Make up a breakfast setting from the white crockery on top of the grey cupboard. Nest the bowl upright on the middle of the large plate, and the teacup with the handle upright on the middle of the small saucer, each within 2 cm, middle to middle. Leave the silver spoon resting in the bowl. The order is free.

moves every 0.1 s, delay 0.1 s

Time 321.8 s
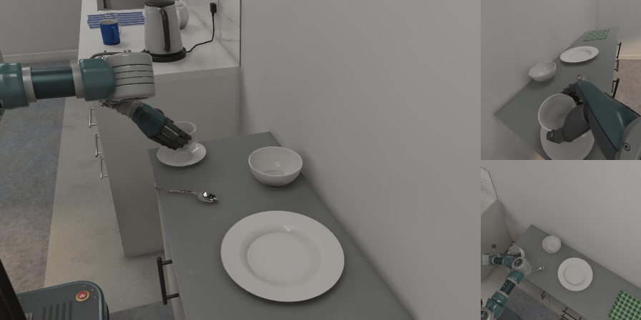C534 R456649513567564537548500412078t515502625i521595625m504594625r488590622l473590609e442584454

hold
R499500500
hold
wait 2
R500504501
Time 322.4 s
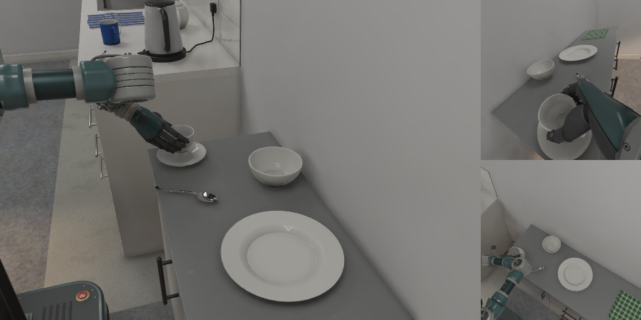C534 R456651513567564536548500412078t515502625i521595625m504594625r488590622l473590609e442585454

R501508501
R501511501
R501511501e499512499
R500509501e499513498
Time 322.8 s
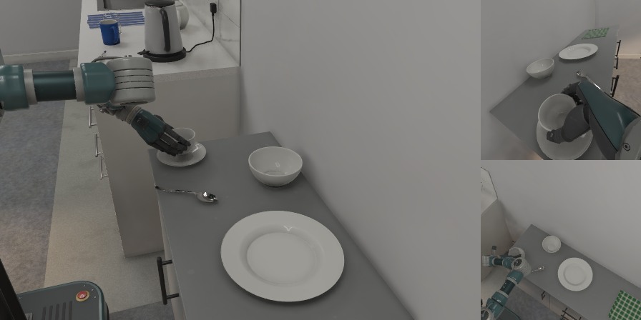C534 R457654513567564536548500412078t515502625i521595625m504594625r488590622l473590609e442587454

R499506500t502513501i500490501m500497500
R498503500t500504500i500497500m500499500l500501500
Rt500499500i500501500m500501500r500501500
R499500500i500501500m500501500r500502500
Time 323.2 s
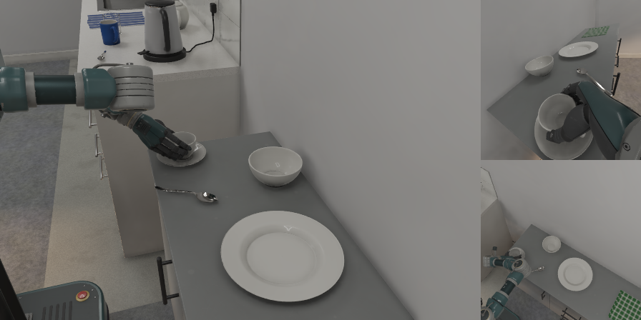C534 R457657513567564536548500412079t515501625i521596625m504594625r488590622l473590609e442590454

Rt500499500i500502500m500502500r500503500l500502499
Rt500498500i500502500m500503500r500503500l500503499
Rt500494500i500505500m500506500r500507500l500507497
Rt500489499i500507499m500510500r500514500l499512494
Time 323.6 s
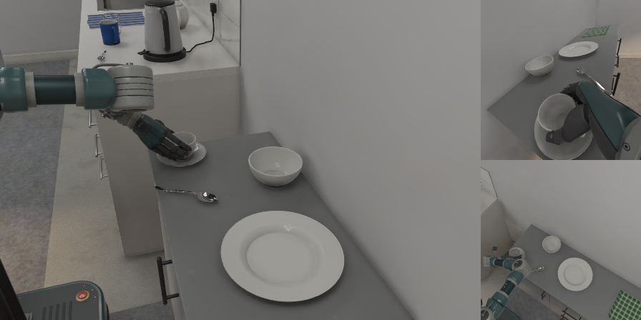C534 R457657513567564536548500412087t515497625i521600625m504598625r488594622l473595607e442590454

Ri500506499l500508496
Rl499507496
hold
Rr500501500
hold
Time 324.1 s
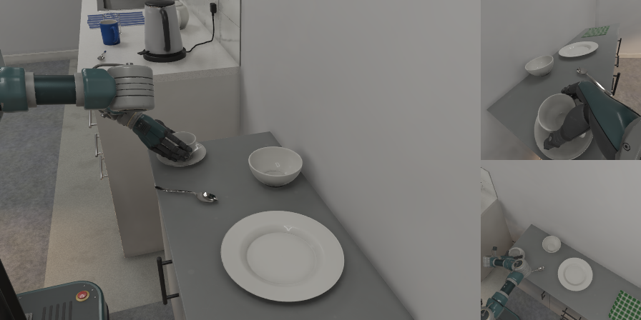C534 R457657513567564536548500412096t515488623i521606624m504606625r487607622l473601604e442590454

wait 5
R497492499
R496483498t500507502i500497501m500498500r500497500l499496502
R495474496501501500500t500513501i500492501m500492499r500491500l500492504e503474499
R497469492501502500500t500515501i500488501m500488500r500489500l500488504e503468498
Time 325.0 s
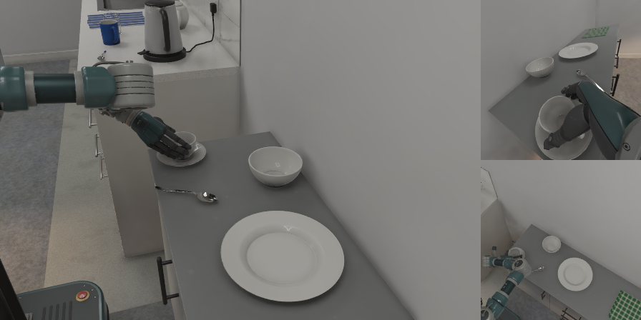C534 R456654513567564537548500412096t515489623i521605624m504606625r487606622l473599605e442588453

R510472485504505502500t500511500i500488500m500488500r500489500l500488502
R525480477507509504500t500511500i500489500m500487501r500489500l500489501
R535489472508511504500t500512500i500488500m500488500r500489500l500489500
R537496471509511504500t500512500i500488500m500488500r500489500l500490500
